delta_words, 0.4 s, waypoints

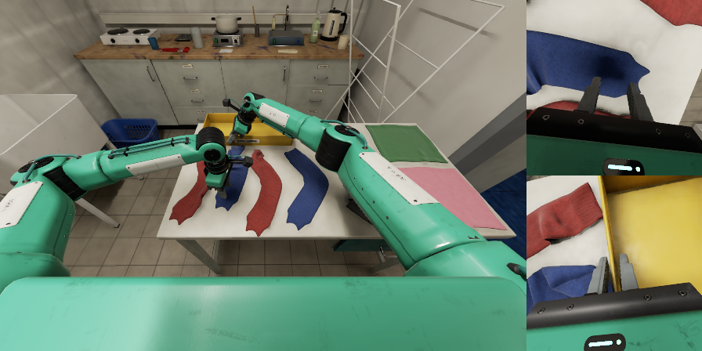R -150 525 623, -57 82 0, 0 0 100, 17. L -133 518 344, 0 100 -1, -17 -1 -98, 40. Base. Head 0 52. Camera 1426, 0 79 62, 100 0 0

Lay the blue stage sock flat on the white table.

R right 110 up 5 away 1 tipaway 0 open 7 L right 0 B500500500 E500500
